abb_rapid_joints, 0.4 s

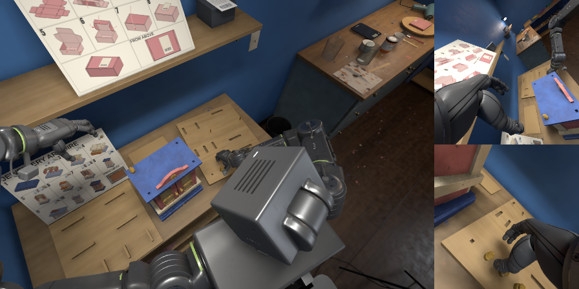R joints 63 45 -109 110 14 -55 89, 455 -139 96, 0 0 -100, 99 17 0, 40, tips 13 13 104, 20 66 105, 5 66 105, -9 34 56, -18 33 50. L joints 129 75 -96 99 127 -77 -26, 452 300 590, 10 -14 -98, -55 82 -17, 66, tips 13 0 105, 20 -78 106, 5 -79 105, -8 -33 55, -18 -33 50. Torso joints 913. Base. Camera 46 138 1069, 46 -27 -85, -46 -89 4
T_ROB_R: MoveAbsJ [62.9,45.2,-108.6,109.8,13.7,-55.0,88.6], vmax, fine, tool0;
T_ROB_R: g_MoveTo 40.3;
T_ROB_R: Set_thumb [12.9,12.9,104.4];
T_ROB_R: Set_index [19.5,65.6,105.4];
T_ROB_R: Set_middle [5.4,66.2,105.2];
T_ROB_R: Set_ring [-8.7,34.1,55.5];
T_ROB_R: Set_little [-18.1,32.9,49.8];
T_ROB_L: MoveAbsJ [128.8,75.3,-95.7,98.9,127.1,-77.2,-25.7], vmax, fine, tool0;
T_ROB_L: g_MoveTo 65.9;
T_ROB_L: Set_thumb [13.0,0.1,104.7];
T_ROB_L: Set_index [20.1,-78.2,105.6];
T_ROB_L: Set_middle [5.2,-78.5,105.1];
T_ROB_L: Set_ring [-8.3,-33.3,55.2];
T_ROB_L: Set_little [-17.5,-32.5,50.3];
Set_torso [913.5];
Set_base [0.0,0.0,0.0];

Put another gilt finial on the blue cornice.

T_ROB_R: MoveAbsJ [60.2,43.5,-108.8,106.0,10.8,-53.1,90.2], vmax, fine, tool0;
T_ROB_R: g_MoveTo 40.9;
T_ROB_R: Set_thumb [13.0,13.0,104.4];
T_ROB_R: Set_middle [5.3,66.2,104.9];
T_ROB_R: Set_ring [-8.8,34.0,55.6];
T_ROB_R: Set_little [-17.8,33.0,49.8];
T_ROB_L: MoveAbsJ [128.8,75.4,-95.7,99.0,127.1,-77.2,-25.7], vmax, fine, tool0;
T_ROB_L: g_MoveTo 66.1;
T_ROB_L: Set_thumb [13.1,-0.1,105.1];
T_ROB_L: Set_index [20.0,-78.4,105.5];
T_ROB_L: Set_middle [5.2,-78.7,105.1];
T_ROB_L: Set_ring [-8.3,-33.4,55.1];
T_ROB_L: Set_little [-17.2,-32.5,50.5];
Set_base [0.0,0.2,0.0];
